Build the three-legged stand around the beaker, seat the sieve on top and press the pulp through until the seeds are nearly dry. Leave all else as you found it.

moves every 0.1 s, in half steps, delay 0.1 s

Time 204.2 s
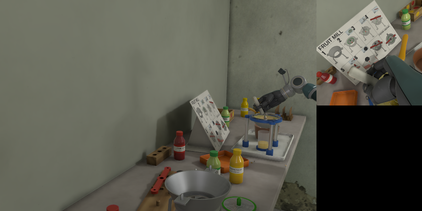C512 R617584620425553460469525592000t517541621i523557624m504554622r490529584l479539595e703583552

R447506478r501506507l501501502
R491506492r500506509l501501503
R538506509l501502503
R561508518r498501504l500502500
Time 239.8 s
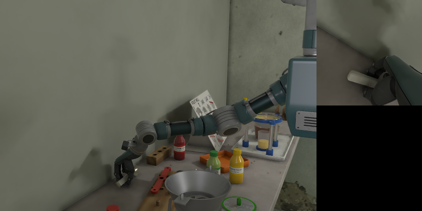C512 R465635530506599490417511554027t515528623i524568625m504570624r489534574l480537580e565579541

Ri500503500r500502497l499502487
Rm502501501r501501499l500501493
Rr501501499l500502495
Rr500502498l500501497
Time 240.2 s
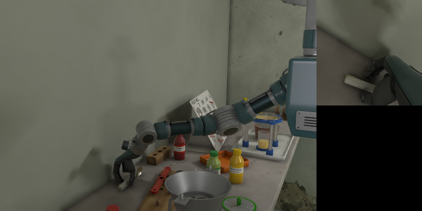C512 R465635530506599490417510554037t515521625i524573625m506573625r490538568l478538564e565578542

Rm501502501r500501499l500501497
Rr500501499
hold
R501500496m500502501
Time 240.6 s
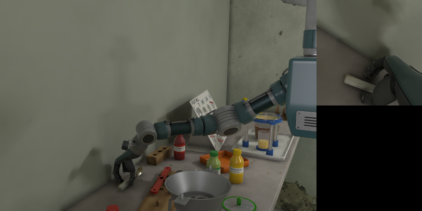C512 R465635530506599490417510555037t515521625i524573625m507573625r490540566l478540560e565578542

R501494496
R501480496
R501464498
R504448498m499499500
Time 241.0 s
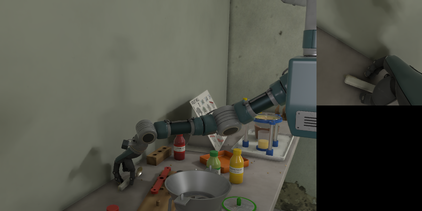C512 R465633530506599490417511554038t515521625i524573625m507574626r490540566l479540560e565578542

R508434497
R516422490e498480524
R522418484e499478526
R524420484
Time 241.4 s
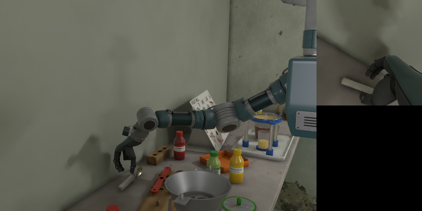C512 R468618529506599490417510555038t515521625i524573625m506574626r490540566l479540560e565574548

R523430486
R516446490
R509464492
R505482494
